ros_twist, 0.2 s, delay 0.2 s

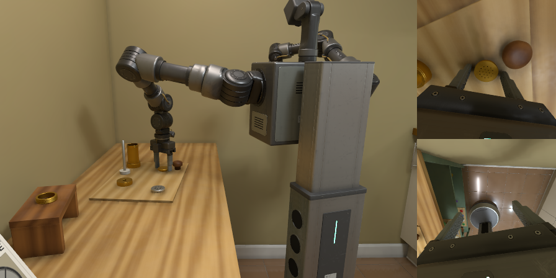R 607 -181 1081, 0 0 -100, 0 -100 0, 110. L 384 470 847, 0 0 -100, -79 -62 0, 66. Base. Camera -897 639 1283, 93 -28 -23, -28 -96 0

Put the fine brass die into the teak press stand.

right_twist: {linear: {x: 0.000, y: 0.000, z: 0.000}, angular: {x: 0.00, y: 0.00, z: 0.00}}
right_gripper: {position: 0.110}
left_twist: {linear: {x: -0.001, y: -0.001, z: 0.002}, angular: {x: 0.00, y: 0.00, z: 0.00}}
left_gripper: {position: 0.026}
cmd_vel: {linear: {x: 0.000, y: 0.000}, angular: {z: 0.00}}
